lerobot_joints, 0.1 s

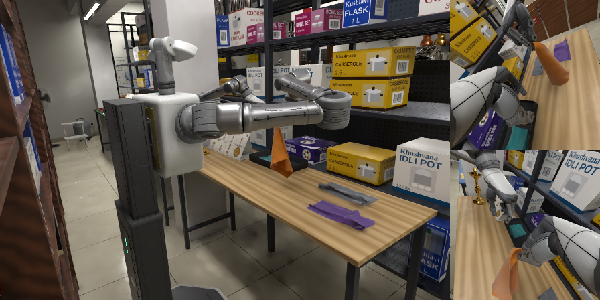R joints 78 54 -56 115 88 -62 41, 603 -27 340, -21 22 -95, 72 69 0, 0, tips 17 41 135, 19 54 135, 7 48 68, -11 47 60. L joints 61 60 -40 122 83 -73 17, 599 144 306, 0 -2 -100, -58 82 -1, 27, tips 14 -21 134, 17 -81 136, 7 -48 80, -11 -43 71. Torso joints 733. Base. Camera -340 -1016 597, 51 82 -28, 84 -54 -6
{"right_j1.pos": 77.8, "right_j2.pos": 54.2, "right_j3.pos": -55.6, "right_j4.pos": 115.4, "right_j5.pos": 87.8, "right_j6.pos": -61.9, "right_j7.pos": 40.9, "right_grip.pos": 0, "right_thumb_x.pos": 16.8, "right_thumb_y.pos": 40.7, "right_thumb_z.pos": 135.2, "right_index_x.pos": 18.8, "right_index_y.pos": 53.6, "right_index_z.pos": 135.2, "right_middle_x.pos": 7.1, "right_middle_y.pos": 48.3, "right_middle_z.pos": 67.5, "right_ring_x.pos": -10.7, "right_ring_y.pos": 46.9, "right_ring_z.pos": 60.4, "left_j1.pos": 61.5, "left_j2.pos": 60.4, "left_j3.pos": -40.1, "left_j4.pos": 122.2, "left_j5.pos": 82.6, "left_j6.pos": -72.6, "left_j7.pos": 17.1, "left_grip.pos": 26, "left_thumb_x.pos": 13.6, "left_thumb_y.pos": -20.7, "left_thumb_z.pos": 134.4, "left_index_x.pos": 16.6, "left_index_y.pos": -80.8, "left_index_z.pos": 135.6, "left_middle_x.pos": 7.1, "left_middle_y.pos": -47.5, "left_middle_z.pos": 80.4, "left_ring_x.pos": -10.7, "left_ring_y.pos": -43.3, "left_ring_z.pos": 71.5, "t1.pos": 733.2, "forward.pos": 0.0, "left.pos": 0.0, "turn_left.pos": 0.0}

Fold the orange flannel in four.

{"right_j1.pos": 78.5, "right_j2.pos": 54.0, "right_j3.pos": -56.1, "right_j4.pos": 116.2, "right_j5.pos": 85.3, "right_j6.pos": -62.4, "right_j7.pos": 45.8, "right_grip.pos": 0, "right_thumb_x.pos": 19.8, "right_thumb_y.pos": 68.2, "right_thumb_z.pos": 124.2, "right_index_x.pos": 22.5, "right_index_y.pos": 28.9, "right_index_z.pos": 123.1, "right_middle_x.pos": 7.1, "right_middle_y.pos": 48.3, "right_middle_z.pos": 67.4, "right_ring_x.pos": -10.7, "right_ring_y.pos": 46.9, "right_ring_z.pos": 60.4, "left_j1.pos": 58.2, "left_j2.pos": 62.0, "left_j3.pos": -39.0, "left_j4.pos": 121.5, "left_j5.pos": 83.2, "left_j6.pos": -70.9, "left_j7.pos": 20.4, "left_grip.pos": 27, "left_thumb_x.pos": 14.0, "left_thumb_y.pos": -20.8, "left_thumb_z.pos": 134.4, "left_index_x.pos": 16.6, "left_index_y.pos": -80.4, "left_index_z.pos": 135.6, "left_middle_x.pos": 7.1, "left_middle_y.pos": -47.5, "left_middle_z.pos": 80.4, "left_ring_x.pos": -10.7, "left_ring_y.pos": -43.3, "left_ring_z.pos": 71.6, "t1.pos": 733.1, "forward.pos": 0.2, "left.pos": 0.0, "turn_left.pos": 0.0}
